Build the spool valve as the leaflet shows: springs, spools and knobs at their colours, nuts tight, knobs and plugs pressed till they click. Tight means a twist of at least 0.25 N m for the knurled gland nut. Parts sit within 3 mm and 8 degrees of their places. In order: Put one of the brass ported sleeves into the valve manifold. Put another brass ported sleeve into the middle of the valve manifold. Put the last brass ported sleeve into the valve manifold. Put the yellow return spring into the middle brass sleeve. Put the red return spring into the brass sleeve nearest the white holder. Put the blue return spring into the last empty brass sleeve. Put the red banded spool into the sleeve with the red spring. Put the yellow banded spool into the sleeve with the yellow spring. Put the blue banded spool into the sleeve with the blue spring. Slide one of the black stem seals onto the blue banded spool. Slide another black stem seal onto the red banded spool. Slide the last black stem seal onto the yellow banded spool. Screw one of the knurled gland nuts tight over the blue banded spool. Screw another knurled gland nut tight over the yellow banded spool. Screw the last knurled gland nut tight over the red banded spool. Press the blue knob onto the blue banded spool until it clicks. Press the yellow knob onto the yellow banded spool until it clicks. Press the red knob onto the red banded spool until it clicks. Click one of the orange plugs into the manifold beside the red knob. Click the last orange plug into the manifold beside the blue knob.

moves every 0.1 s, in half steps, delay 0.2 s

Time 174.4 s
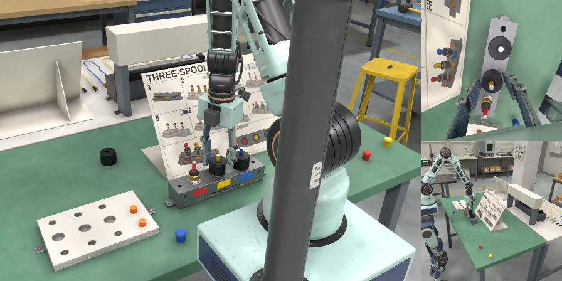C532 R507659480499600500590501456055e507516430

R500500500500390498500
R500500500500388500500
R502500500500390500500
R500500500500390500500
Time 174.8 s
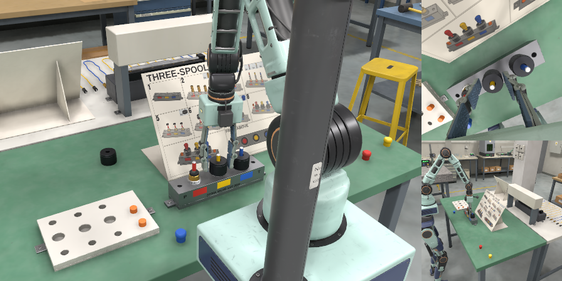C532 R507659480499600500593501538055e514515432

R500500500500390498500
R500500500500390498500
R500500500500390500500
R500500500500392500500
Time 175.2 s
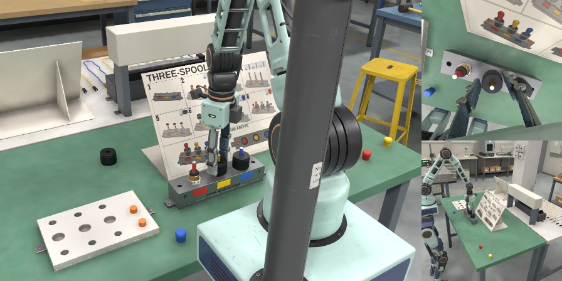C532 R507659480500600499534501594055e521514435

R500500500500390500500
R500500500500390500500
R502502500500390498500
R502500498500390498500
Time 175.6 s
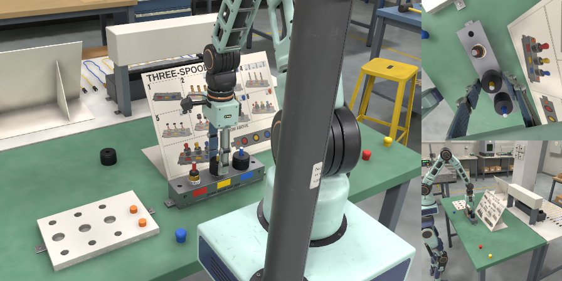C532 R507659480500600499453501588055e528515438

R500500498500398500500
R500500500500436500500
R500500500500478500500
R498500500
